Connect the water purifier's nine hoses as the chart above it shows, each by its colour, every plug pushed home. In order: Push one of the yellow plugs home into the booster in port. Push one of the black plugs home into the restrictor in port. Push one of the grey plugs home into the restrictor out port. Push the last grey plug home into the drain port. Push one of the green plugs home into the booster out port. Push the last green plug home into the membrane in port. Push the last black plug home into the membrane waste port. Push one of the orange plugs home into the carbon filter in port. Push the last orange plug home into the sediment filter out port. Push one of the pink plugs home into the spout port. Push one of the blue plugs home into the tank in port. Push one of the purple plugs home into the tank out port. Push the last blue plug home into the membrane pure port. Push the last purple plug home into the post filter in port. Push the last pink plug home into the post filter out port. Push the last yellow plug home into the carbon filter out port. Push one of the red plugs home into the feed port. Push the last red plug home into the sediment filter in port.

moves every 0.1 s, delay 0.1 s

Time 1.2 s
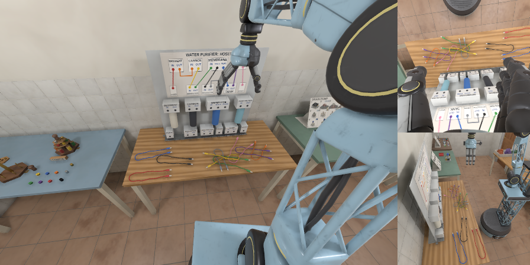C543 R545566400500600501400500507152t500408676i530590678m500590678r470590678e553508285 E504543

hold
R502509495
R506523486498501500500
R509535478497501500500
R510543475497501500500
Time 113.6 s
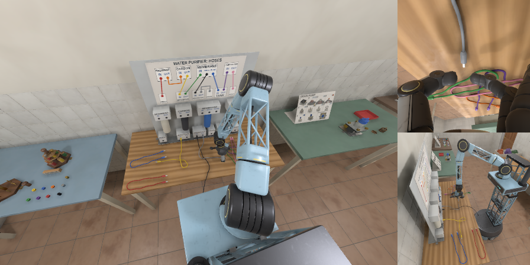C550 R556760401528596501521493598024t500476658i530625657m500522660r470625657e562582388 E484550

hold
hold
Re509503499
Re523507497
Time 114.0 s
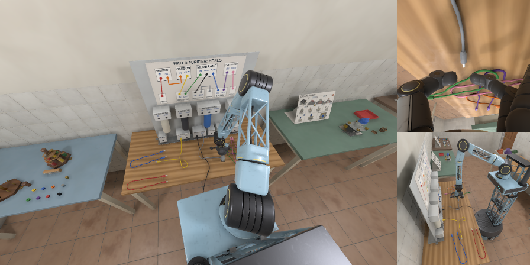C550 R556760401529596501521493598024t500476658i530625657m500522660r470625657e562582387 E484550

Re529509496
R500500500e529512496
Re531512495
Re532514494
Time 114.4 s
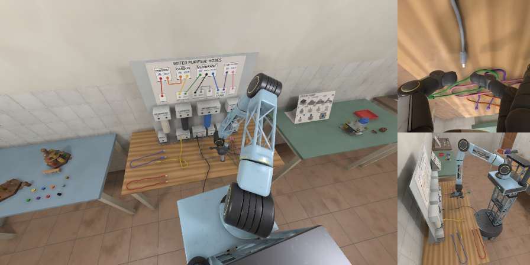C550 R556760401529596501521493598024t500476658i530625657m500522660r470625657e573585386 E484550

Re531515493
Re530516493
R499500500e530517492
R499501500e529518492
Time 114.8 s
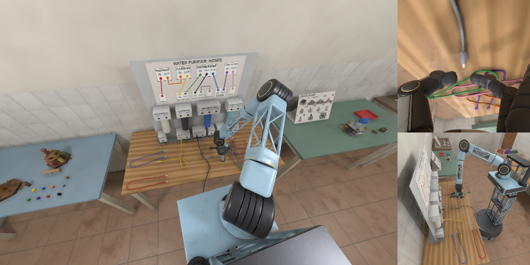C550 R556760401529596501521493598024t500476658i530625657m500522660r470625657e587592383 E484550

Re529519491
Re529520490
R500500500e528521489
Re526522489
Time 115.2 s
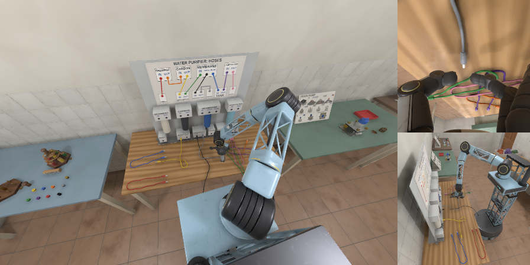C550 R556760401529596500521493598024t500476658i530625657m500522660r470625657e599600379 E484550

Re525523489
R499500500e525524488
Re524527487
Re522527487
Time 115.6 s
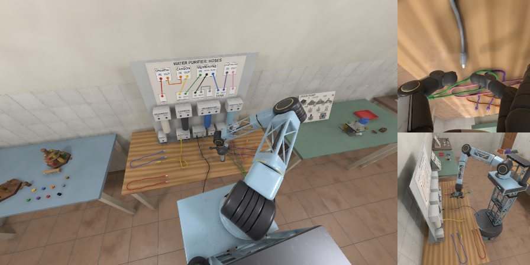C550 R556760401529596500521493598024t500476658i530625657m500522660r470625657e610610374 E484550

Re515517491
hold
hold
hold
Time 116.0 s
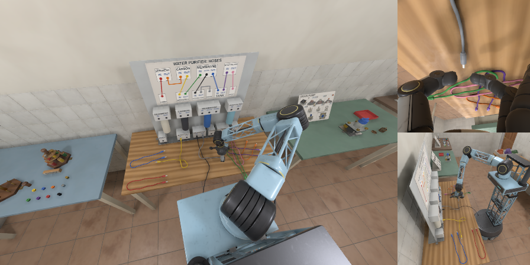C550 R556760401529596500521493598024t500476658i530625657m500522660r470625657e617618370 E484550

hold
R494506506500497500500
R487513512500495500500
R486515513500495500500e486516511
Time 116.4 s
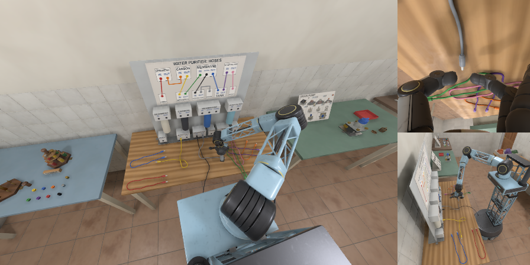C550 R555761402529596501519493598024t500476658i530625657m500522660r470625657e615618371 E484550

R488514511500496500500e490516508
R492513507
R495512504501499500500
R498512502501499500500
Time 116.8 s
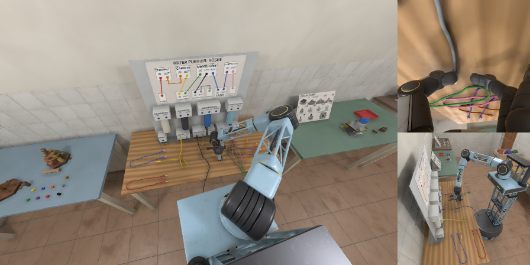C550 R550767407529596502514494599023t500476657i530625657m500522660r470625657e610624375 E484550

R500513500
R501512500t500497504
Rt500495505
Rt500493507
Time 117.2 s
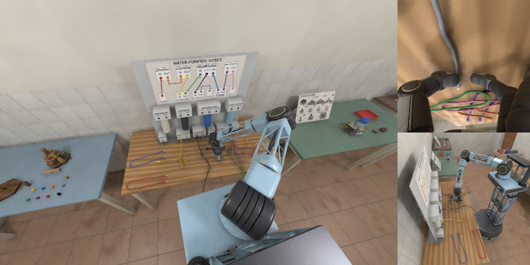C550 R549769407529596503513494599019t500480652i530625657m500522660r470625657e609626376 E484550

Rt500492508
Rt500491509
Rt500490510
Rt500493508m500499500
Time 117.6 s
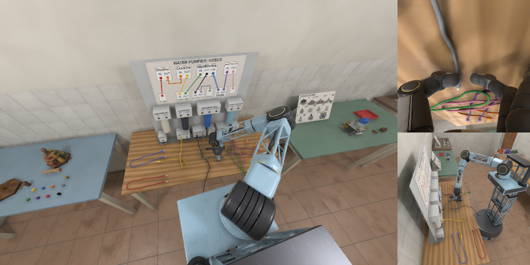C550 R549769407529596503513493599020t500479653i530625657m500522660r470625657e609626377 E484550

Rt500499506m500495500
Rt500500505
Rm500495500
Rt500498505m500495500
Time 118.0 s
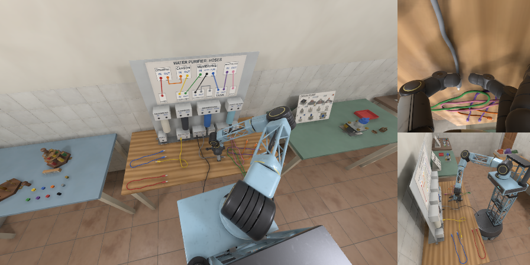C550 R549769407529596503513493599013t500482652i530625657m500518660r470625657e609626377 E484550

Rm500495500
Rt500497505m500495500
Rt500498506m500495500
Rt500498506m500495500
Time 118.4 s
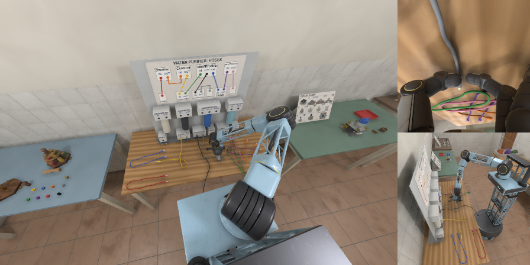C550 R549769407529596503513493599006t500484652i530625657m500513660r470625657e609626377 E484550

Rt500498506m500495500
Rt500498506m500496500
Rt500498506
Rt500498506
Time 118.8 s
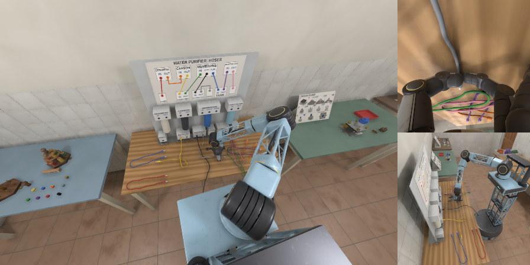C550 R549769407529596503513493599000t500487652i530625657m500508660r470625657e609626376 E484550

Rt500499506
hold
Rt500499506
hold
